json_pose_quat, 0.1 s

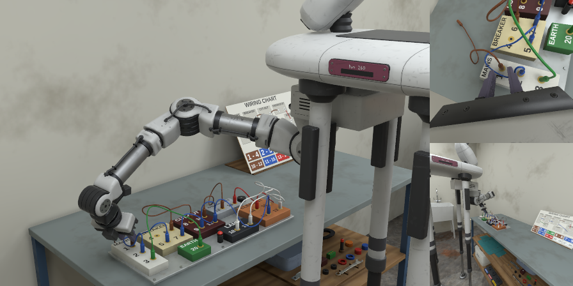R 595 372 80, 31 -57 -76, -88 -47 0, 26. Base. Camera -566 1093 772, 70 -64 -30, -68 -73 -2
{"arm": {"position": [0.595, 0.372, 0.080], "rotation": [0.178, 0.805, -0.481, 0.297], "gripper": 0.026}, "base": [0.000, 0.000, 0.000]}

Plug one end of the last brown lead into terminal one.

{"arm": {"position": [0.580, 0.398, 0.123], "rotation": [0.172, 0.816, -0.468, 0.294]}}
